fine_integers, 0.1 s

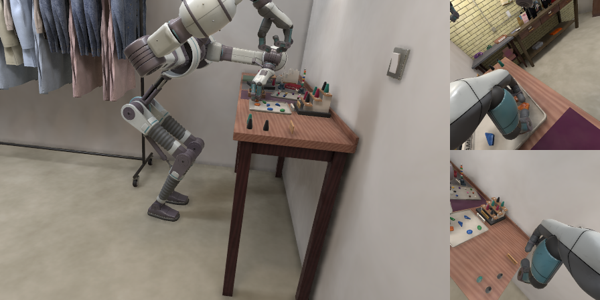R 612 -582 1171, 1 1 -100, 91 42 1, 8, tips 24 37 133, 26 78 135, 9 54 92. L 535 -183 893, -5 -3 -100, 16 99 -3, 8, tips 24 -37 133, 26 -77 136, 8 -53 86. Camera 673 -1746 1270, -16 91 -39, 97 21 9
61239,-58232,117051,16870,26467,126,833,2442,3747,13331,2617,7846,13493,876,5393,9237,53501,-18338,89347,-2425,-30870,470,780,2417,-3676,13349,2632,-7653,13551,841,-5339,8603

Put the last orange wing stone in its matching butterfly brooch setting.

61235,-58234,117048,16869,26467,127,886,2426,3684,13402,2607,7845,13486,876,5396,9252,53496,-18343,89881,-2426,-30863,468,542,2404,-3918,13281,2666,-7464,13447,839,-5458,8456
